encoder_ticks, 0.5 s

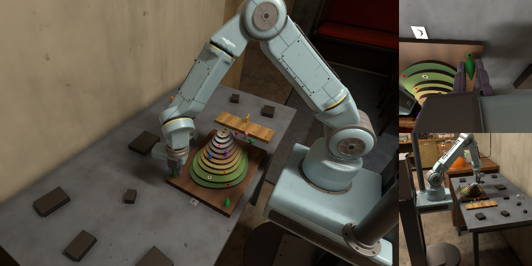R joints -13 44 27 111 -44 40 -53, 466 260 858, 0 0 -100, 97 26 0, 17. Torso joints 520. Base. Camera 164 674 1445, 38 -67 -64, -85 -52 5
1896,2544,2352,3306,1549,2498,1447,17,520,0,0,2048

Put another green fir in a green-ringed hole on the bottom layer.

1892,2551,2347,3307,1546,2489,1456,0,520,0,0,2048
